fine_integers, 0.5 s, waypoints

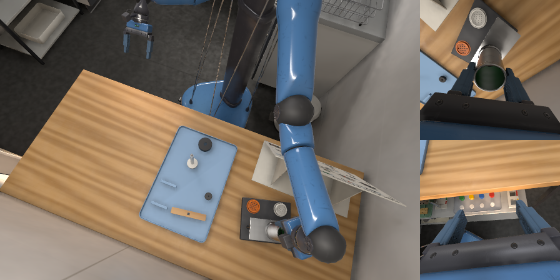R 403 -199 963, 58 40 -71, 56 -83 -1, 94. L 461 718 1052, 0 0 -100, 40 92 0, 53. Base. Camera 629 494 1761, -25 -21 -95, -76 65 6
40257,-19935,96335,-25912,-7861,-10713,9400,46058,71838,105181,6402,30728,27,5333,0,0,0

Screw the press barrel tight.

40273,-19934,96328,-25914,-7862,-10713,9400,46073,71886,105226,16664,26635,75,4336,-1,-6,-1
